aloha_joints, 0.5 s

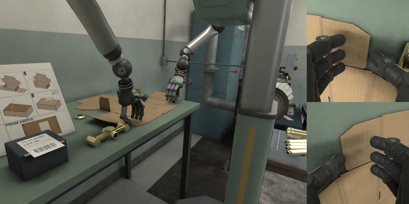R joints 46 63 -94 103 -34 -1 26, 353 -215 31, -1 50 -87, -1 87 50, 34, tips 0 -27 145, 23 25 146, 0 25 146, -23 25 146. L joints 71 46 -125 110 -34 -19 52, 347 175 27, -1 -24 -97, 0 97 -24, 34, tips 0 27 145, 23 -25 147, 0 -25 147, -23 -25 147. Torso joints 896. Base. Camera -155 791 336, 52 -81 -28, -84 -55 2
[1.238, 0.805, -2.186, 1.918, -0.588, -0.333, 0.906, 0.27, 0.000, 0.027, 0.145, 0.023, -0.025, 0.147, 0.000, -0.025, 0.147, -0.023, -0.025, 0.147, 0.795, 1.093, -1.645, 1.799, -0.602, -0.019, 0.461, 0.27, 0.000, -0.027, 0.145, 0.023, 0.025, 0.146, 0.000, 0.025, 0.146, -0.023, 0.025, 0.146, 0.896, 0.000, 0.000, 0.000]

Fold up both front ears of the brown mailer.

[1.222, 0.795, -2.184, 1.894, -0.574, -0.330, 0.895, 0.28, 0.000, 0.028, 0.146, 0.023, -0.026, 0.147, 0.000, -0.026, 0.147, -0.023, -0.026, 0.147, 0.790, 1.085, -1.646, 1.784, -0.596, -0.016, 0.456, 0.30, 0.000, -0.030, 0.146, 0.023, 0.025, 0.146, 0.000, 0.025, 0.146, -0.023, 0.025, 0.146, 0.896, 0.000, 0.000, 0.000]
